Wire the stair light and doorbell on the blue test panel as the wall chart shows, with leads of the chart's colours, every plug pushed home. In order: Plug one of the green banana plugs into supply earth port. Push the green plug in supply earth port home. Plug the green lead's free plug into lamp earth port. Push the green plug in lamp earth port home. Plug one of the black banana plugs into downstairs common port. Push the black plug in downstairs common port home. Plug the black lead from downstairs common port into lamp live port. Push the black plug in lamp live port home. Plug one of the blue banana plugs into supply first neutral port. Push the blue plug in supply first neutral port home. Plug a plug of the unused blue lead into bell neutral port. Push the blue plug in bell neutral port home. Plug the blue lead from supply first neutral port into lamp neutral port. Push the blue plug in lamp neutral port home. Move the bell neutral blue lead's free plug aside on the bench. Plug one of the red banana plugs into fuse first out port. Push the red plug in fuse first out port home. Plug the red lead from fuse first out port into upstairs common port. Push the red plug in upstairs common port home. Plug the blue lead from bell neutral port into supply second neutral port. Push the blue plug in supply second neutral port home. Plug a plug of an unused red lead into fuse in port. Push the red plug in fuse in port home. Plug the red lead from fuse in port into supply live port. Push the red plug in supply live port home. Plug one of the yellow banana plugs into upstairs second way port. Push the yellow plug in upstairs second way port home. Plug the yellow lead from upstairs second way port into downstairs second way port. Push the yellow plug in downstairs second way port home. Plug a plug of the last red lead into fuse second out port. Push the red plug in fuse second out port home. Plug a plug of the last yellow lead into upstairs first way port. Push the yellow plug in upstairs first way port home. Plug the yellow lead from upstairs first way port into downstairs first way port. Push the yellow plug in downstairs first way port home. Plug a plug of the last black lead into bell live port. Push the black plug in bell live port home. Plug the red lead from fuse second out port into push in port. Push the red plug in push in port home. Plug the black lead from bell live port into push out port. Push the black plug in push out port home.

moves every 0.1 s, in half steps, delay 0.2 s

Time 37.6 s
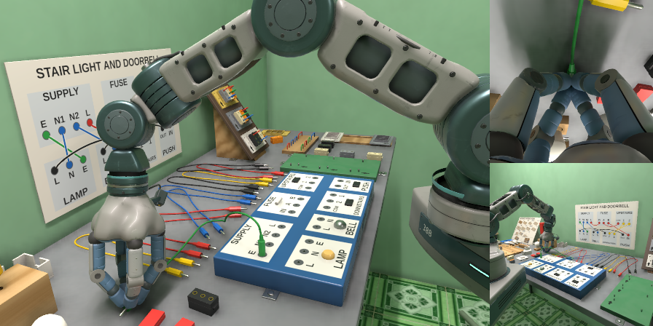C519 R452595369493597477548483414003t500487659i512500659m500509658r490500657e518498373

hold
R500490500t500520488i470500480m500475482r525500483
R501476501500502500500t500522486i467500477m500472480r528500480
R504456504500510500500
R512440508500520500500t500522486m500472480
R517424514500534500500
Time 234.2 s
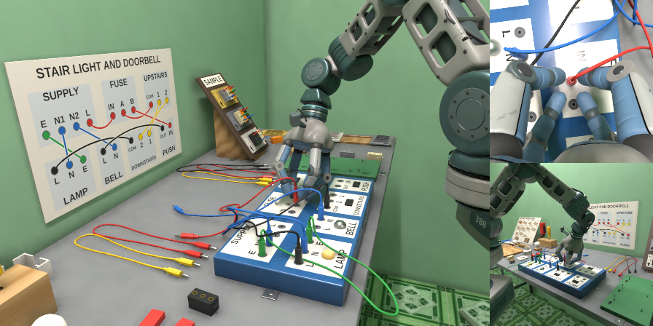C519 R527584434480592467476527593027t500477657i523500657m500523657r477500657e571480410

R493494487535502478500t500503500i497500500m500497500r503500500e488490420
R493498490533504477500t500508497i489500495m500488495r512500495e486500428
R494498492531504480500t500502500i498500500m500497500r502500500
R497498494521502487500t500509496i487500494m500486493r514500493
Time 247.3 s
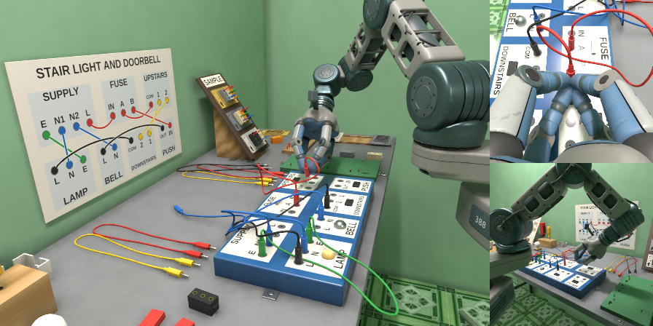C519 R536579456469565431455554571005t500485657i511500659m500509658r492500657e580493462

hold
hold
R500508503t500517490i471500480m500473481r526500482
R500516506t500516491i473500482m500475483r524500484
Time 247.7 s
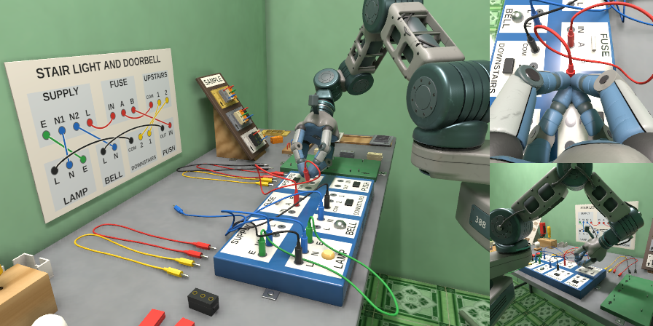C519 R536580456469566431455553572005t500485657i511500659m500509658r492500657e580493462

R502516507t500515492i474500484m500476485r522500486
R502510504t500514493i475500485m500477486r521500487
R500506503i476500485m500478486
R499506501t500513493i477500486m500479487r520500488
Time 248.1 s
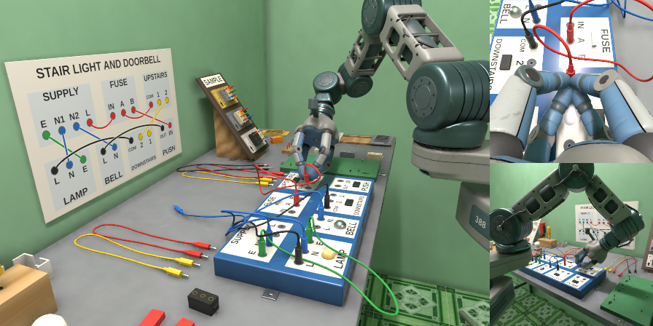C519 R536583457469566431455553572005t500485657i511500659m500510658r491500657e580495463

R501504501
R501504501i478500486r519500488
R503502503
R504500507t500512494i478500487m500480488
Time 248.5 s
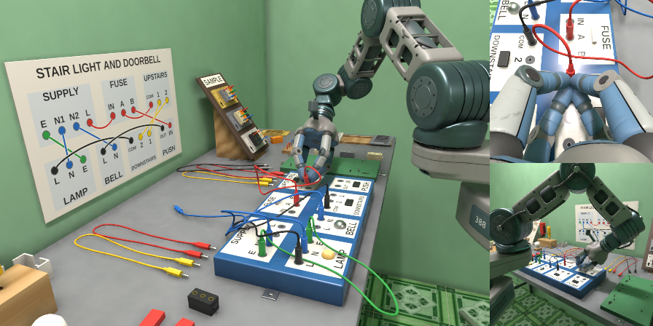C519 R536584457469566431455553572005t500485657i511500659m500510658r491500657e580496464

R507498510
R507498510
R506500508
R506500508
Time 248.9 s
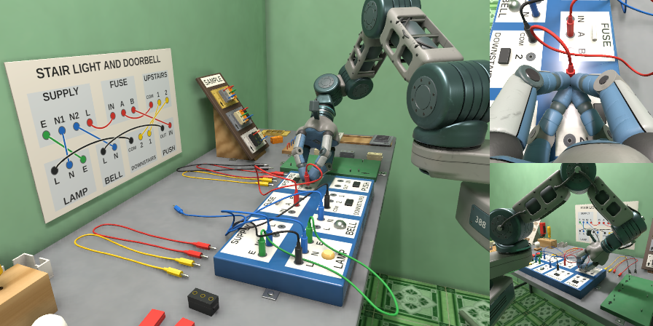C519 R537584459469566432455553572005t500485657i511500659m500510658r491500657e581496465

hold
hold
R500500500
hold
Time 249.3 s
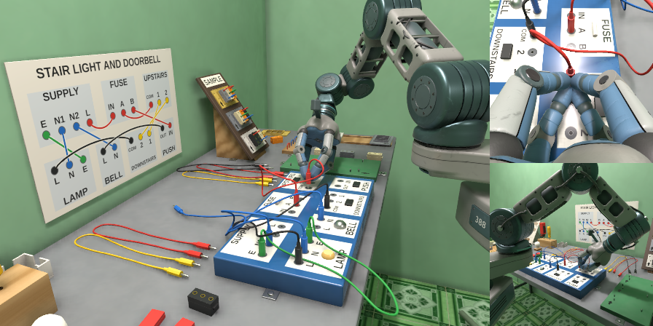C519 R538584460469566431455553572005t500486657i511500659m500510658r491500657e582496466

Rt500515492i473500483m500475484r523500485
R500502500t500525483i459500466m500461468r537500469
R501504501t500533474i450500449m500452452r547500453
R501506501t500534474i449500449m500452451
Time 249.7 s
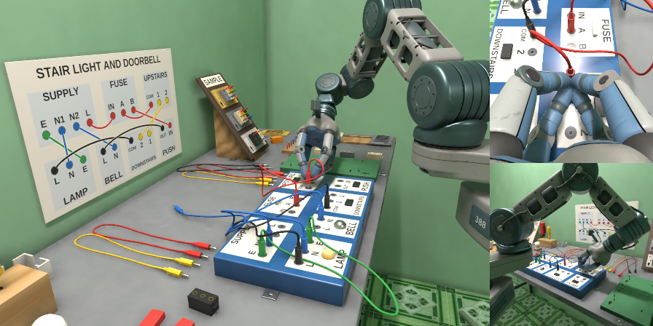C519 R538584460469566431455553572005t500486657i511500659m500510658r492500657e582496466

R501508501i449500448r546500453
R500508500
R500508500t500533475i449500449m500453452r545500454
Rt500525483i459500464m500462467r535500469
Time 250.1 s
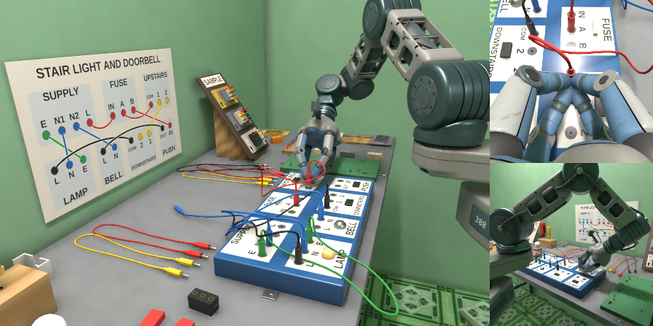C519 R538585460469565431455553571003t500486656i512500659m500509658r493500657e582497466

Rt500510494i483500487m500486489r512500490
Rt500498500i503500497m500506499r492500500
Rt500496501i506500498m500508500r490500501
Rt500495502i506500499
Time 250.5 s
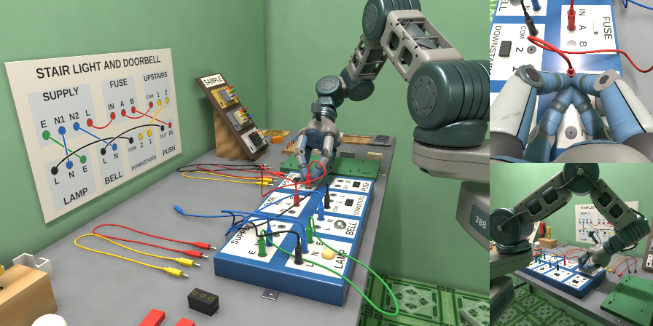C519 R538586460469566431455553572005t500486656i513500658m500511657r491500656e582498466

R500498500501500499500t500493502i509500501m500508501r491500502
R497498497513502493500t500495501i506500501r494500501
R496496493527504487500t500495500i505500500m500506500r494500500e477452414
R494492489535504484500e471446389
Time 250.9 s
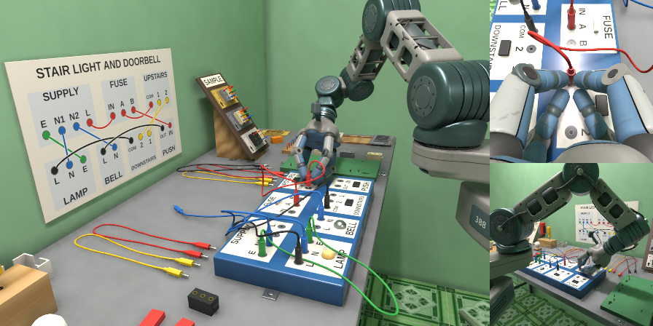C519 R538586460469567432456553572019t500480658i519500657m500518657r482500657e581495463

R495492487536502482500m500505501r495500501e471444386
R495492487536502482500m500502500r498500500
R494490486538504481500
R493490485536504479500
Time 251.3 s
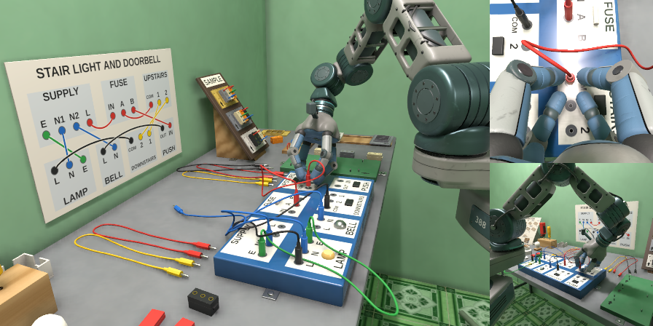C519 R537585458477586454463536586028t500477658i523500657m500523658r477500658e575484441

R493492485535504481500
R494494486535504481500
R495494487536504479500t500503500i497500500m500497500r503500500
R496496490536504479500t500509496i488500494m500487494r513500494
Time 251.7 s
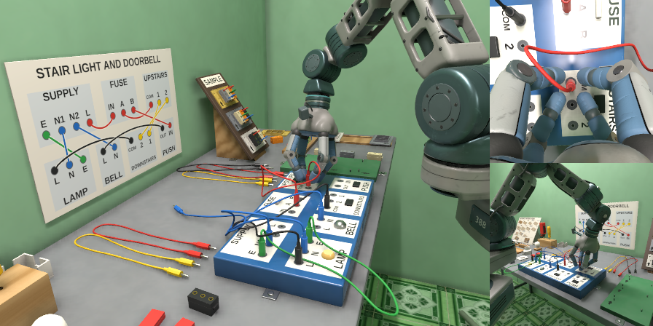C519 R536583456486596475470520593028t500477658i523500657m500523657r477500657e571477420

R496498493532502481500t500503500i497500500m500497500r503500500
R496498496521502487500t500510495i485500493m500485492r516500492
Rt500497502i504500503m500504503r496500503
Rt500507497i491500496m500490495r510500495
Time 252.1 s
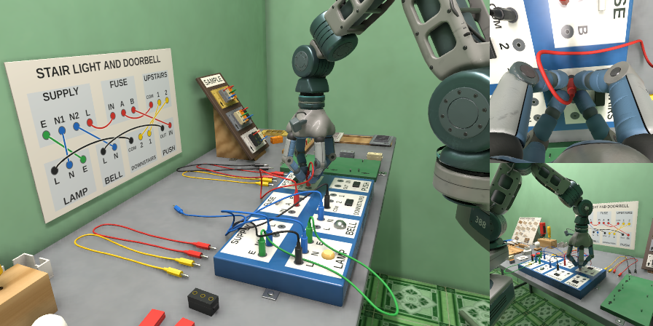C519 R536583455499600498473502596015t500482656i517500655m500517655r483500655e568474407

Rt500499503i507500503m500507503r493500503
Ri506500503
Rt500501500i497500499m500497499r504500499
Rt500516490i473500484m500473484r527500484
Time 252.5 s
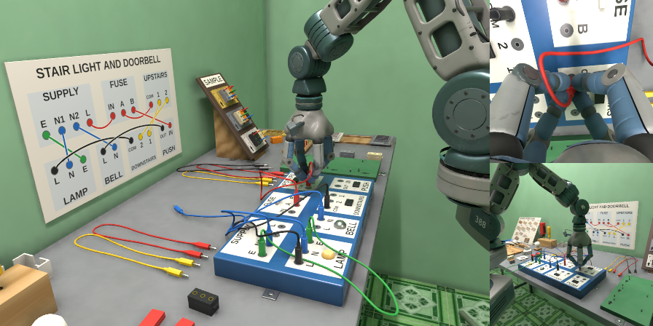C519 R536583455500600500474500596011t500486656i515500655m500515655r485500655e567474407

Rt500528479i456500465m500456466r544500465
Rt500500501i500500501m500500501r501500500
Rt500512494i481500488m500482489r519500488
Rt500523484i465500472m500466472r535500471
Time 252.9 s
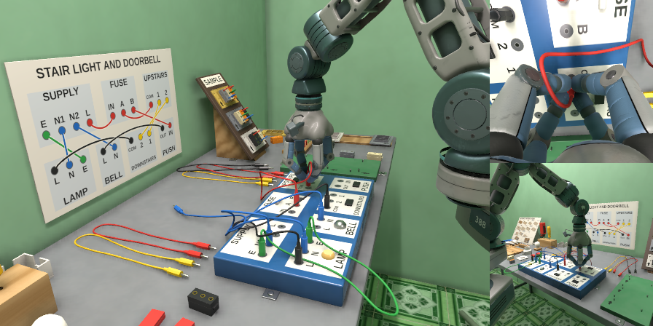C519 R536583455500600500474500596005t500488654i512500654m500512654r488500654e567474407

Rt500530477i458500461m500458462r542500461
R500506500
R500512500
R500518500
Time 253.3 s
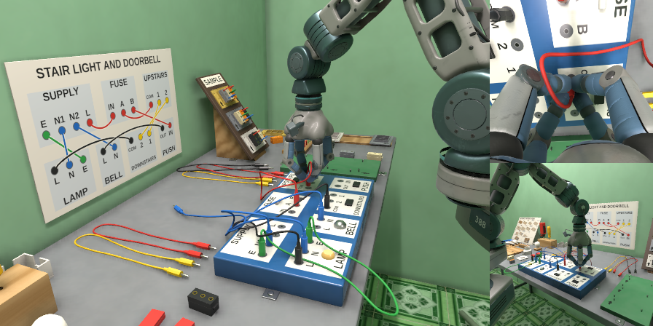C519 R536583455500600500474500596004t500489654i511500654m500512654r488500654e567474407

R500522500
R500524500
R499524499
R499522499
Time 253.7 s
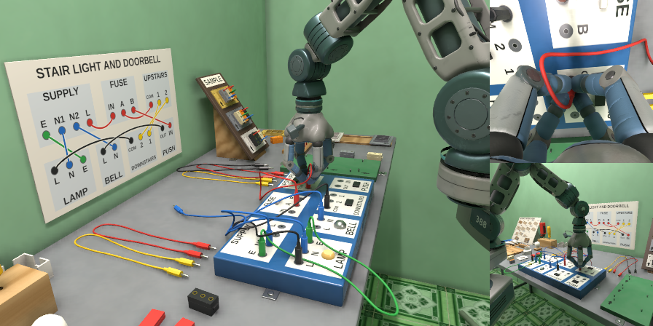C519 R536585455500600500474500596003t500489654i511500654m500512654r488500654e567475408

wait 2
R499514499t500524483i464500470m500464470r537500470
R499510499t500522485i467500474m500467474r533500474
R499508499t500515491i476500483m500475483r525500483
Rt500502499i494500496m500493496r507500496
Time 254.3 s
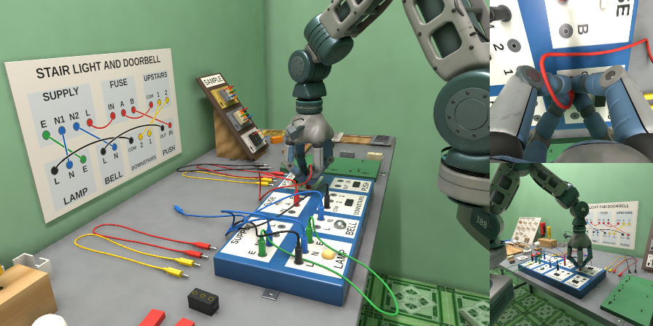C519 R536585455500600500474500597004t500489654i511500654m500512654r488500654e567475408

Rt500492503i508500503m500507503r493500503
Rt500490503i510500503m500509503r491500503
Rt500490503i510500504m500509504r490500503
R500500500t500495501i506500502r494500502
R501478499t500499500i501500501m500501501r498500501
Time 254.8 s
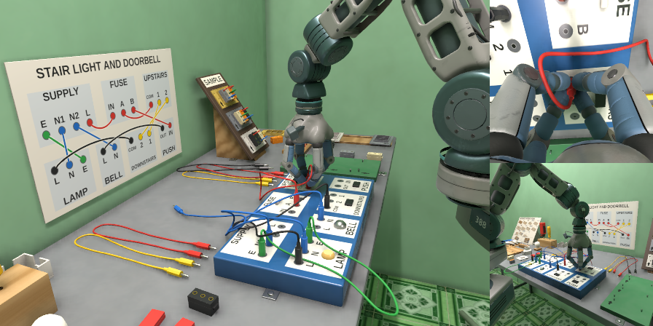C519 R536586455500600499474501596021t500480657i520500657m500520657r481500657e566475408

R500458500t500501500r501500500
R501440499
R501430496
R503424491
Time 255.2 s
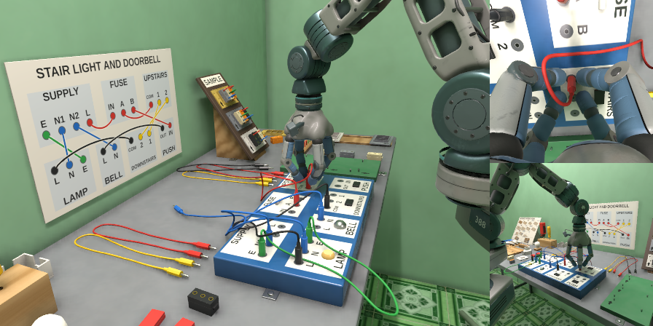C519 R536580455500600500474500596023t500479658i521500658m500521658r479500658e569473405

R503428489
R503442491
R501458496
R501478499
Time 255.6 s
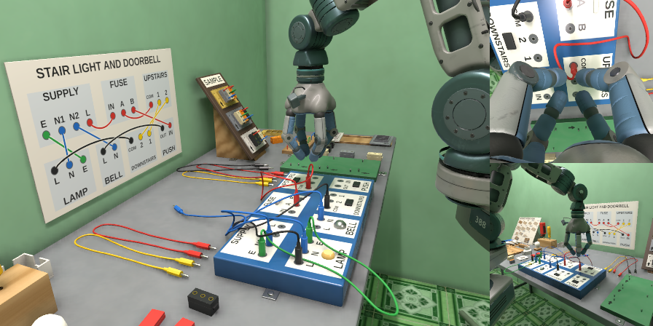C519 R536564453500600500474500596023t500479658i521500658m500521658r479500658e573469398

hold
hold
hold
hold
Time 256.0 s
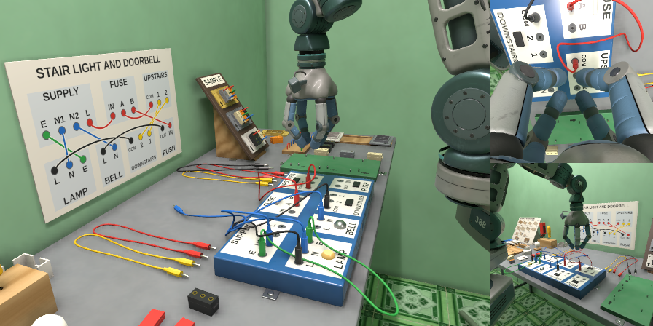C519 R537560453500600500474501596023t500479658i521500658m500521658r479500658e574468397

R479506499503490500500
R455510498504480498500
R432514496506470497500
R419518498508462497500
R409518496510456498500
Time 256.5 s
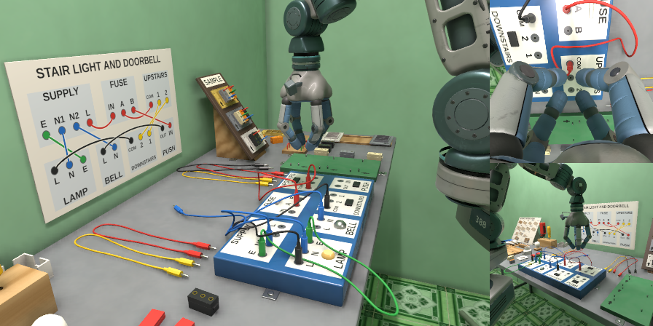C519 R528562452501600502462499592023t500479658i521500658m500521658r479500658e569470399

R404516497510456498500
R404514497510458498500
R404514497510458501500
R404514497510456501500
